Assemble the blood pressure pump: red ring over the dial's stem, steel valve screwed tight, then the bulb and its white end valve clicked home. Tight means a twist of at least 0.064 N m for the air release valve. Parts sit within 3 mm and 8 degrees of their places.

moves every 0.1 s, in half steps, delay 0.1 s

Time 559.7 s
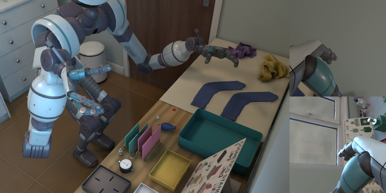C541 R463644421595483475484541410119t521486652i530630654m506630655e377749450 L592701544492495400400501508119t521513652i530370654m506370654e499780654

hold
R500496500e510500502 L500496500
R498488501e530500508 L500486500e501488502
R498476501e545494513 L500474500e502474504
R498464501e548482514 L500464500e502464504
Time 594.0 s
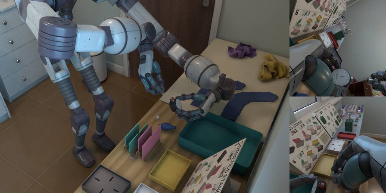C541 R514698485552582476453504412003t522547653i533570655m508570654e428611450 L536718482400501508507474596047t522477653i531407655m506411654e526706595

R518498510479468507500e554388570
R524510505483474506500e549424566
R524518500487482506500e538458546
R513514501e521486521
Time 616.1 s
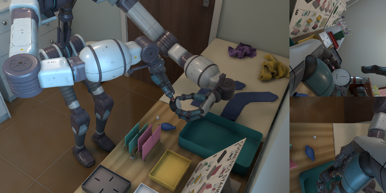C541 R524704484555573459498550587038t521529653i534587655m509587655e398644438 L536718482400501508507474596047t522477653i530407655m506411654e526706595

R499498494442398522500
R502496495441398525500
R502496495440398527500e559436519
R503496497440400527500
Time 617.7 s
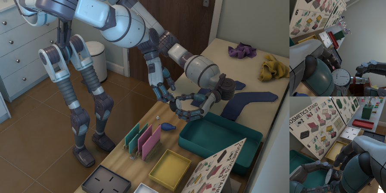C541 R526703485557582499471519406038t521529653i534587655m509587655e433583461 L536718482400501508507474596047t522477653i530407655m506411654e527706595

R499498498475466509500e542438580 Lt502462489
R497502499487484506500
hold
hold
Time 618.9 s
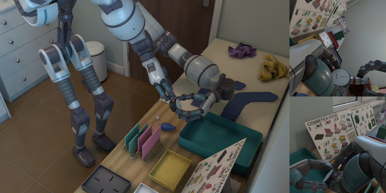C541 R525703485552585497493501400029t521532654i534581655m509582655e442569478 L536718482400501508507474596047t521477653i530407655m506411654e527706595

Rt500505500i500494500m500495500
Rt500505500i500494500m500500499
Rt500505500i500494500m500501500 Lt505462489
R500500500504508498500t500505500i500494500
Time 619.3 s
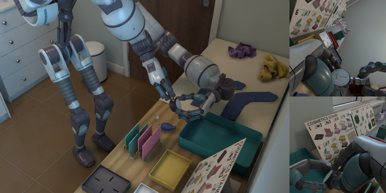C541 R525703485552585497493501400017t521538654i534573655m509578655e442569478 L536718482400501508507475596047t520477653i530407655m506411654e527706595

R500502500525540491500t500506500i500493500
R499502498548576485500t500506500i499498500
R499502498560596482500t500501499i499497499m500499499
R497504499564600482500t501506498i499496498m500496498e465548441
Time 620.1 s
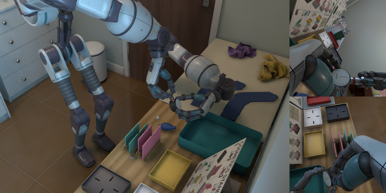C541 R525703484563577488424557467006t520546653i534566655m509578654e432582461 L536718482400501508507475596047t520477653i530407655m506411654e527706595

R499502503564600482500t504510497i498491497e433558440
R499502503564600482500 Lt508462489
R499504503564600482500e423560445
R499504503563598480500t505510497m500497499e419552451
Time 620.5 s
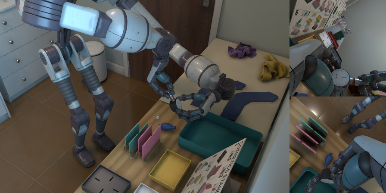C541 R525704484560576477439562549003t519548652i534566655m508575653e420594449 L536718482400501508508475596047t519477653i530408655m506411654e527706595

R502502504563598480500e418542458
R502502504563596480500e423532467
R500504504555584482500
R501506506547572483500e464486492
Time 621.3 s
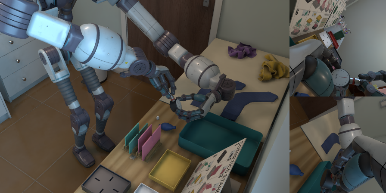C541 R524704484546585474549500587003t520546652i534565655m508573653e403590444 L537719482400501509508475596047t519477653i530408655m506411654e527706595

R501506502524538494500e534456531
R501504502525540493500e513490509
R501506502533552490500e502514495 Lt512461489
R502504504540566486500e503520492
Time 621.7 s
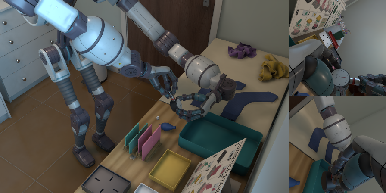C541 R524704485544587477571482568003t520545653i534565655m509574653e410579450 L537719483400501509508475597047t519477653i530408655m506411654e527706594

R503504503546576486500
R503506503551578481500e520528495
R501510502538558483500e523528498
R501510502517526490500t506514496e518516501
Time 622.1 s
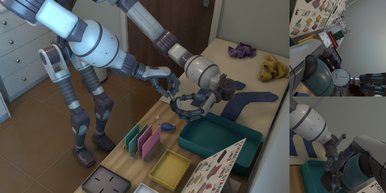C541 R524704485543589484590459514004t520545653i534565655m509574653e410583449 L537719483400501509508475597047t520477653i530408655m506411654e527706594

R503506501503506497500
hold
hold
Rt505510497i498495498 Lt513461489i498527493
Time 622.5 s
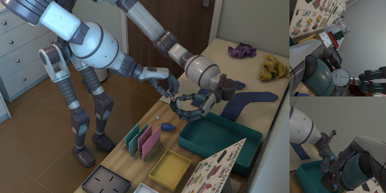C541 R524705485545588486589454500003t520546653i534565655m509574653e412584449 L537719482400501509508475597047t520477653i530407655m506411654e527706594

Rt502503499i499498499
Rt500499500i500501500m500501500
hold
Rt501501500m500502501
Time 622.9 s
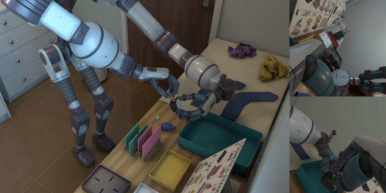C541 R524705485545588486589454500006t519543653i533565654m509573653e412584449 L537719483400501509508475597047t521477653i529407655m505411654e527706594

Rt502501500i500502500m500503501
Rt502499500i500503500m500506502
Rt503495499i500509500m501512502
Rt504491499i500515500m501518503
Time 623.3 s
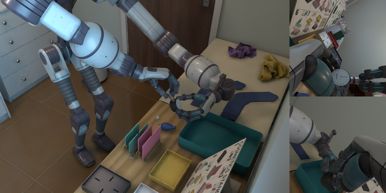C541 R524705484545588486589454500009t518541653i534567654m509573651e412584449 L537719483400501509508475597047t522477653i529407655m505412654e527706594

Rt504487499i500516500m501524503 L497496497
Rt501488500i500515500m500514501 Lt502461488m501507498
Rt500493500m500505500
Rt499498501m500498500 Lt498461488i501527493
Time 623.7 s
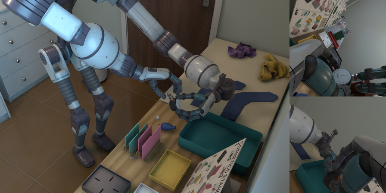C541 R524705485545588486589454500042t522528653i534585654m510596654e413585449 L536718482400501508508475596046t531477653i528407655m505414654e527706595

Rm500496500
Lt498462489
Rm500497500
Rm500497500 Lt498462489m501508498
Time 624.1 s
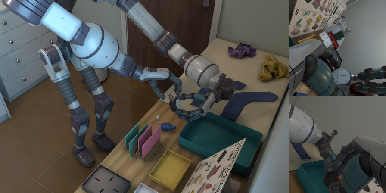C541 R524705485545588486589454501045t521526653i534590654m509593654e413585449 L536718482400501508507474596046t528476653i528407655m506412654e527706595

Rm500497500
R500500500496494500500
R499500503469462505500e481496493
R497500503444428512500e476488495
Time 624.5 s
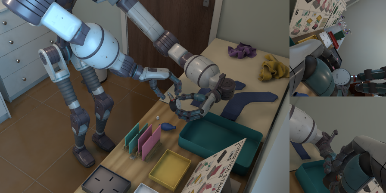C541 R524705485546588485589454502043t521526654i534590654m509590654e413585449 L536718482400501508507474596047t525476653i529407655m506412654e527706595

R497500499432408515500
R497500497433402517500 Lt500462489m500510497
R498500496441406520500
R498500495446414522500e457572458
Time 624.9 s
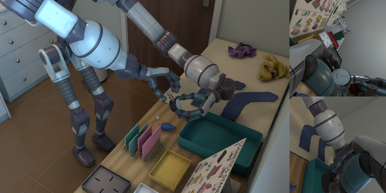C541 R524705486549583475571479567043t521526654i534590654m509590654e409582449 L536718482400501508507474596047t524476653i529407655m506412654e527706595

R500498489448418521500e468584459
R500496491446414522500e501566478
R500498496443408526500e539532504 Le503500501
R503496501440404527500e572492529
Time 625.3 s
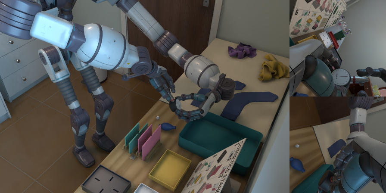C541 R524706484552581473518520596043t521526654i534590654m509590654e404595443 L536718482400501508507474596047t523476653i529407655m505411654e527707595

R505492502447418524500
R503500503470454516500
R502500499
R498498496498498501500 Lt501462489m501510497
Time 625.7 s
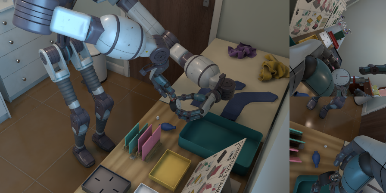C541 R525705485555580475463550578043t521526654i534590654m509590654e416594447 L536719483400501508507474596047t523476653i529407655m505411654e527706595

hold
hold
hold
Re491524489
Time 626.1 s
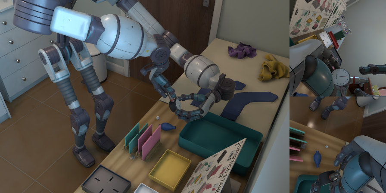C541 R524705485555580474462551578043t521526654i534590654m509590654e416594448 L536718482400501508507474596047t521476653i529407655m505411654e527706595

Re484552479
Re480568474
R501500497e478572475
Re479572479
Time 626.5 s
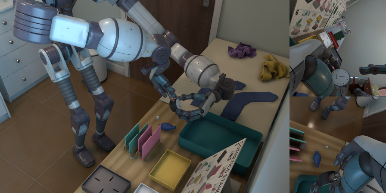C541 R525705485555580475462551578043t521526654i534590654m509590654e414602444 L536718482400501508507475596047t521476653i529407655m505411654e527706595

Re482566484
Re483568486
R500502500e486574489
Re485574491
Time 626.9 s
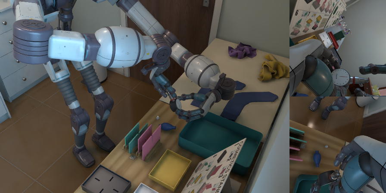C541 R525705485554580475462550578043t521526654i534590654m509590654e410617440 L536718482400501508507475596047t521476653i529407655m505411654e527706595

Re487570495
R500500500e490574498
Re489578500
Re491574504
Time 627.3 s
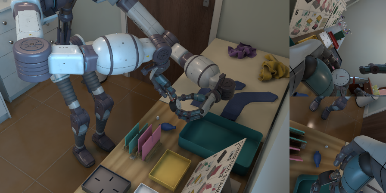C541 R524705485554580475462550578043t521526654i534590654m509590654e407632439 L536718482400501508507474596047t521476653i529407655m505411654e527706595

Re494572507
R500502500e495572509
R500502500497502499500e497574512
R502498499e498572516
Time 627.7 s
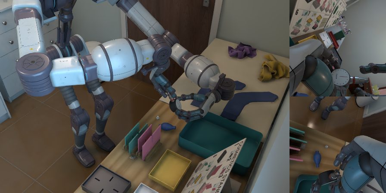C541 R524705485554580475462550578043t521526654i534590654m509590654e406648441 L536718482400501508507474596047t521476653i529407655m505411654e527706595

R500500500e500574520
Re502572523
R500502500e503560521
Re501530513
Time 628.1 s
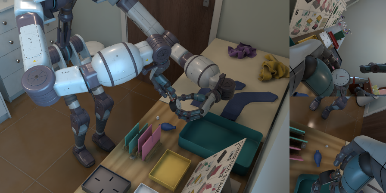C541 R524705485554580475462550578043t521526654i534590654m509590654e406663445 L536718482400501508507474596047t521476653i529407655m505411654e527706595

hold
hold
hold
hold
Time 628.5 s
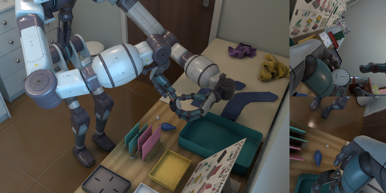C541 R525705485554580474463551578043t521526654i534590654m509590654e406667446 L536718482400501508507474596047t521476653i529407655m505411654e527706595

R500498500518540492500t500503500i500498500m500498500
R498500501537580485500t500502500i500500501m499500500
R497500499547598483500t500505499i500498500m499498500
R499498498549600482500t500502500m500499500
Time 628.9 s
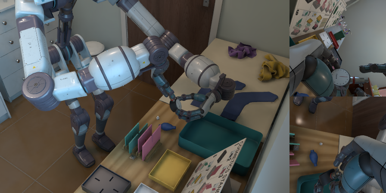C541 R525705485550581470488541590040t521528654i534589655m509589654e401672446 L536718482400501508507474596047t521476653i529407655m505411654e527706595

R500498500550598484500t500501500m501500500
R500498500552598483500t500505499i500496499m500498499
R501498497556596479500t500501500i500499500m500499500
R498500495558592474500t500501500
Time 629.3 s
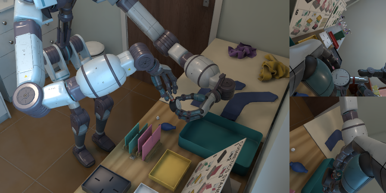C541 R524705485536588469556506583036t522531653i534587654m509588654e389684450 L536718482400501508507474596047t521476653i529407655m505411654e527706595

R497500493558590472500t500505499i500498500m500498500
R498498495553586472500t500499500i500499500m500498500
R499498498534556478500t500502500i500499500
Rt500496501
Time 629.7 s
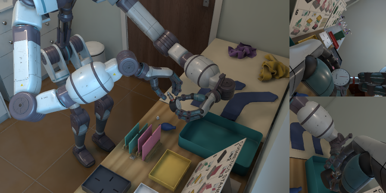C541 R524705484536592484591469527030t522534652i534585654m509586654e377703461 L536718482400501508507474596047t521476653i529407655m505411654e527706595

R499500498
R499504498498502501500
Rt500499500
hold
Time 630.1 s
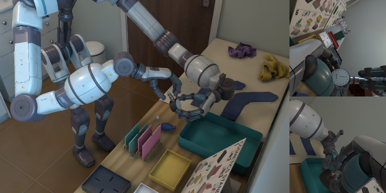C541 R524705484539591485592464517034t521531653i534585654m509585654e376707465 L536718482400501508507474596047t521476653i529407655m505411654e527706595

R499498503t500503500i500499500m500499500
R498498505t500505500i500496500m500496500
R497500508t500505500
Rt500505500i500496500m500496500
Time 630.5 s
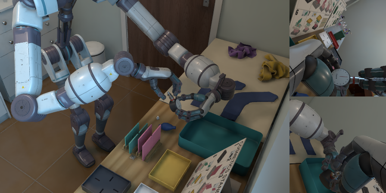C541 R523705484538591485592464516030t522533653i534583654m509584654e376708465 L536718482400501508507474596047t521476653i529407655m505411654e527706595

R499500503t500504500i500496500m500496500
Rt500504500i500496500m500496500
Rt500504500i500496500m500496500
Rt500504500i500496500m500496500
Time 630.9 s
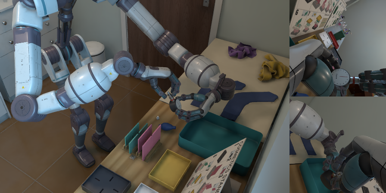C541 R523705485539591485592464516019t522539653i534578654m509578654e376708465 L536718482400501508507474596047t521476653i529407655m505411654e527706595

Rt500504500i500496500m500496500
Rt500505500i500495500m500496500
R500500500503506497500t499505500i500495500m500501500
R500502500521536488500t499500500i500495500m500501500
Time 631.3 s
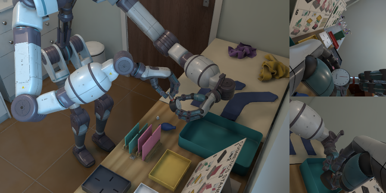C541 R523705485539591485592464516010t522543654i534573655m509575655e376708465 L536718482400501508507474596047t521476653i529407655m505411654e527706595

R500504500539570480500i500495500
R500504500548588476500i500495500
R502500499549592478500t501505499i500499500m500499500
R502504499551592481500t502511497i499498498m500496498e576584663
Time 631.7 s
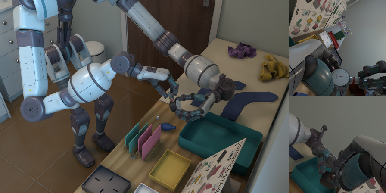C541 R524705485544589491584455471009t520542654i534567655m509576655e378725484 L536718482400501508507474596047t520476653i529407655m505411654e527706595

R504506498553592485500t502516496i498496498m499494498e577538597
R504506498553594485500t502515495i498494497m499494497e573500531
R505500496550596484500e579478495
R503506497548598485500e596486529
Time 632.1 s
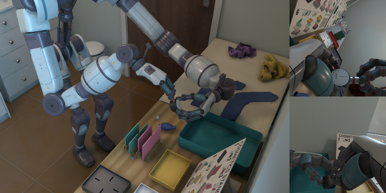C541 R524705486551586495540471413005t521546653i534568654m508575654e392735506 L537718482400501508507474596047t520476653i529407655m505410654e527706595

R504504498548600485500e620496582
R506504504540584491500e610492578
R504504505521548497500
hold
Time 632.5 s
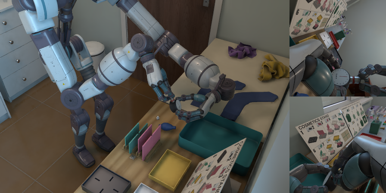C541 R525705485556582489476503403004t518547652i533567654m508575654e412733517 L536719482400501508507474596047t521476653i528406655m505411654e527706595

hold
Rt507512497
L499498503496494502500
L499498507488482503500
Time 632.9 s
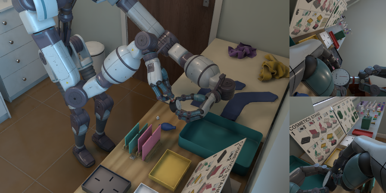C541 R525705485555582487469505405003t517547652i533567654m508575654e414732518 L536719482400501508507474596047t521476653i528406655m505411654e527706595

L498500510481472506500
L498498510479468507500
Rt509512496m500493497 L497498508483472506500
hold
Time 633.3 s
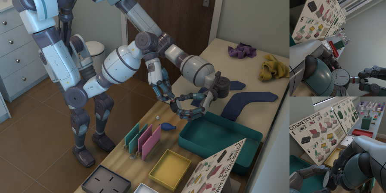C541 R525705485555582486469505405003t516547652i533567654m508575654e415732518 L537719482400499491492484598047t521476653i529406655m505411654e522714605

L498498501495494502500
hold
Rt511512497
R502502499 L497498503495494502500
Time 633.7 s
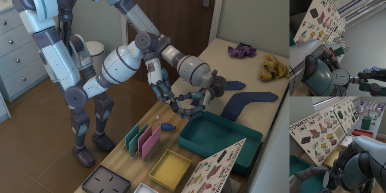C541 R525705485555583486469505405004t516547652i534567654m509576654e414732518 L536719483401497485485488598047t521476653i528406655m505411654e519717608

L496498506486480504500
Rt513513497 L496500506485476505500
L496498506489484505500
L498496501495494502500
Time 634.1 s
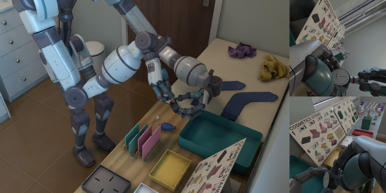C541 R525705485555583486469505405004t515547652i534567654m509576654e415732518 L537719483403494475475493597047t521476653i528406655m505411654e514722613

hold
L497500499
Rt508507499i499497499m500495498
Rt501501500i500499500m500499500
